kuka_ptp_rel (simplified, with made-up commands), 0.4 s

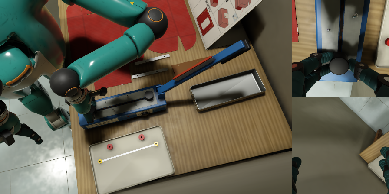R joints 121 41 -83 110 101 -107 -18, 392 -90 285, 20 -43 -88, -27 84 -48, 126, tips 0 -75 146, 12 74 147, -12 74 147. L joints 69 51 -59 129 -103 98 67, 329 121 95, 1 0 -100, 93 -36 1, 22, tips 0 19 145, 12 -18 146, -12 -21 146. Torso joints 473. Base. Camera 643 172 829, -30 17 -94, 58 81 -5

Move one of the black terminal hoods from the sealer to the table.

R: PTP_REL {A1 -0.01, A2 -0.06, A3 -0.02, A4 -0.12, A5 -0.03, A6 -0.01, A7 -0.07}
L: PTP_REL {A1 0.87, A2 0.30, A3 0.97, A4 0.18, A5 1.57, A6 0.67, A7 0.18}
L: GRIP(6.9)
L: SET_thumb({thumb_x 0.0, thumb_y 8.2, thumb_z 6.6})
L: SET_index({index_x 0.0, index_y -5.8, index_z 3.4})
L: SET_middle({middle_x 0.0, middle_y -5.7, middle_z 2.6})
